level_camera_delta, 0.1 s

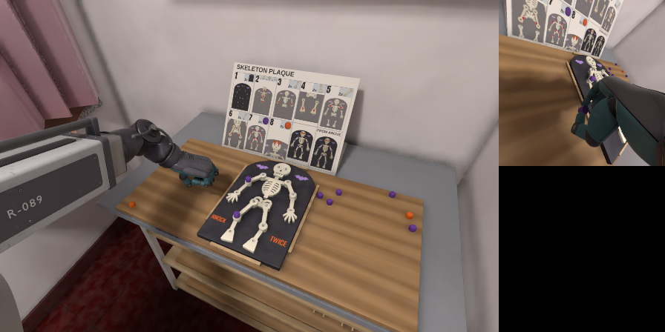R -168 556 560, -1 100 -1, 97 1 24, 0, tips 18 34 104, 18 62 104, 7 35 82, -9 30 74, -18 31 66. Base. Camera 1382, -4 66 75, 100 6 0

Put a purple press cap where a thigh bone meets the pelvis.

R563499476500500499500t500500499i500499499m500500500r500500499l500500501
